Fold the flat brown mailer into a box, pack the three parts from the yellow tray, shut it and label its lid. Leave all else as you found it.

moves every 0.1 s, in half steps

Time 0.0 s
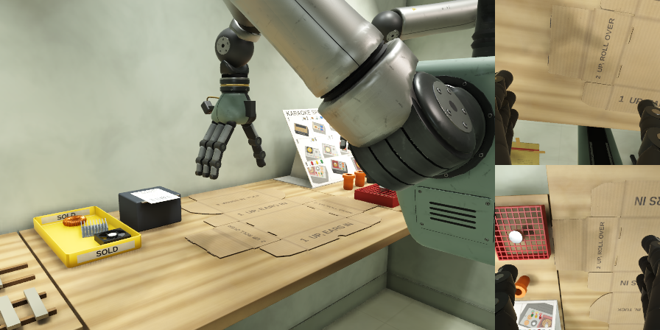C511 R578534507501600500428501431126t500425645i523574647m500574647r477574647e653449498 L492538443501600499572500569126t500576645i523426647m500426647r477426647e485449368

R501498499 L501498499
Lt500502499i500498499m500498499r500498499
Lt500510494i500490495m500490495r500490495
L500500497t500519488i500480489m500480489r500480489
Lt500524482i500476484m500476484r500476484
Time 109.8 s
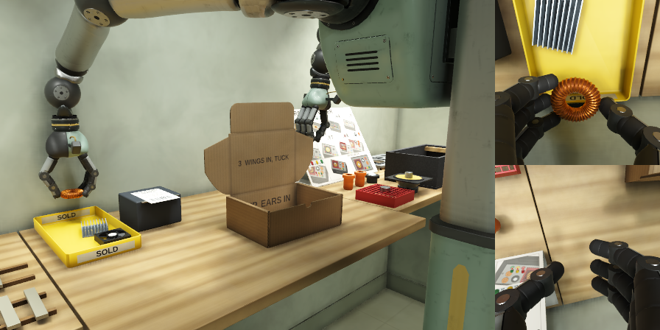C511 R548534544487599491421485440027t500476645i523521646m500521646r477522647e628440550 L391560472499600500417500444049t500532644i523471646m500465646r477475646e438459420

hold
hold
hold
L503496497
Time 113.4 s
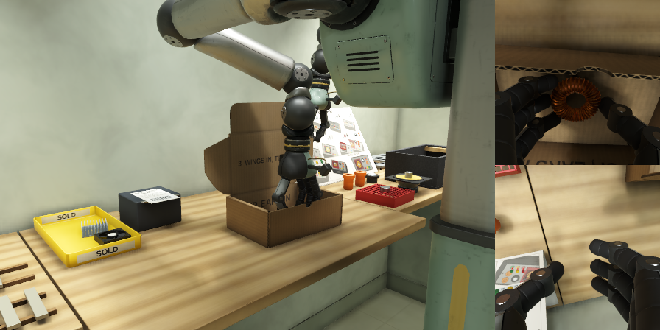C511 R548534544487599491421484440027t500476645i523521646m500521646r477522647e628440550 L527572466500600499420499439049t500532645i523471646m500465646r477475645e464463457

L499550496
L499526496
hold
L499506496t500487497m500510499r500501500
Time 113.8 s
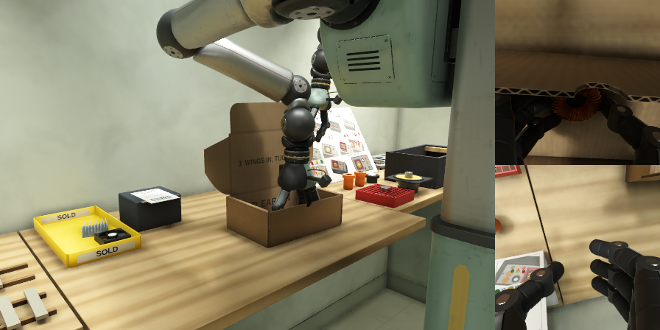C511 R549534544487599491421484440027t500476645i523521646m500521646r477522647e628440550 L527577466500600500420500440049t500532645i523472646m500466646r477476645e463469456

L499506496500500500500
Lt500489498i500503500m500509500
Lt500495499i500502500m500504500r500501500
L499504496t500501500i500501500m500501500r500500499
L500502497i500499500m500499500r500499500
L500498497t500501500
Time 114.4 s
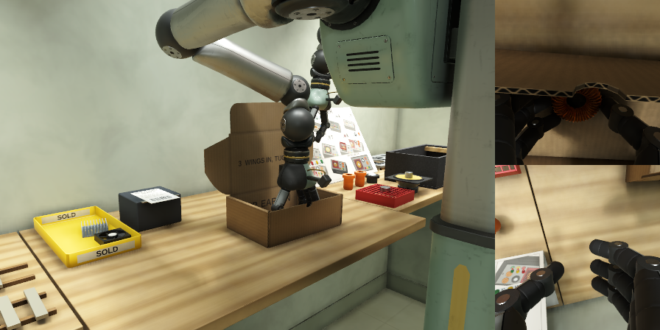C511 R549534544487599491421484440027t500476645i523521646m500521646r477522647e628440550 L527577466500600500420500440051t500534645i523472646m500465646r477475645e463470456

L499474496t500501500i500498500m500498500r500498500
L500442497t500502500i500497500m500497500r500497500
L500408497t500506500i500493500m500494500r500492500
L500388494t500508500i500490500m500492500r500487501e493398495
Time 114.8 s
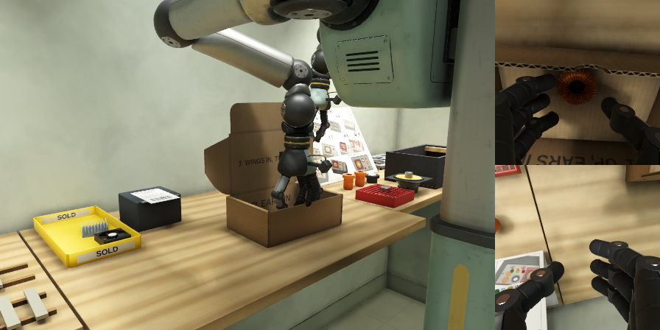C511 R548534544487599491421484440027t500476645i523521646m500521646r477522647e628440550 L527565466500600500420500440056t500536645i523468646m500462646r477472645e462462456

L480398475500508500500m500495500e483384475
L454420450499518501500t500504500i500495501r500492501e461406446
L431452430487526498500m500501501e434450416
L416482420475530493500m500502500e425480400
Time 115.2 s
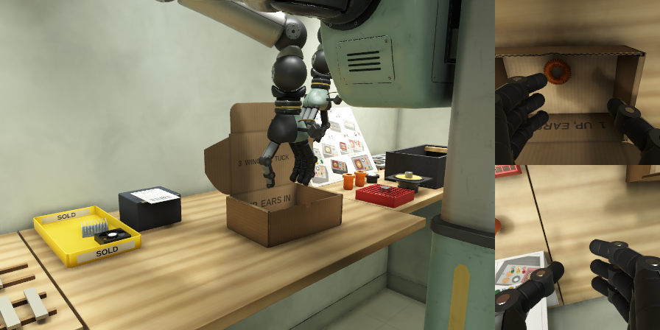C511 R549534544487599491421484440027t500476645i523521646m500521646r477522647e628440550 L518548457500600497414499449067t500542645i523460646m500457646r477461646e454442445

L409496415471532486500i500499500m500502500
L409498415475534482500
L408498414485534478500
L406498415496534474500
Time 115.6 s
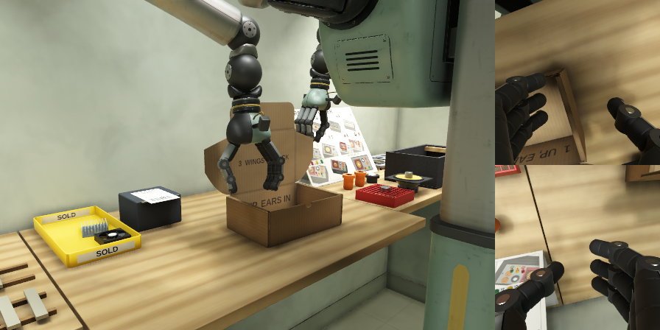C511 R548534544487599491421484440027t500476645i523521646m500521646r477522647e628440550 L499547439510597480404504472065t500542645i523459647m500459646r477460647e439443415

L400496435512538484500
L390498462526542498500
L386498496532546514500
L386500526530548524500
